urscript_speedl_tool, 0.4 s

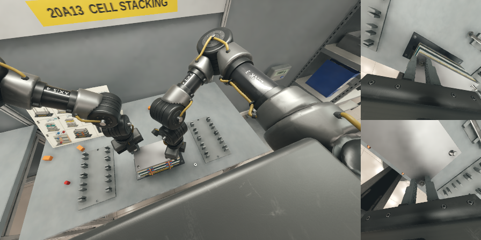R -24 581 227, 0 100 -1, 24 1 97, 20. L -215 581 248, 1 100 1, 81 -1 59, 20. Base. Camera 1601, 0 81 59, 100 0 0

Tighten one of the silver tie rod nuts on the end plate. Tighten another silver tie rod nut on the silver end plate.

speedl(in_tool([0.000, -0.002, 0.000, -0.01, -0.01, -0.47]), a=5) # right
rq_move(208) # right
speedl(in_tool([0.001, 0.000, -0.002, 0.00, -0.01, -0.49]), a=5) # left
rq_move(208) # left
set_base([0.000, 0.000, 0.000])
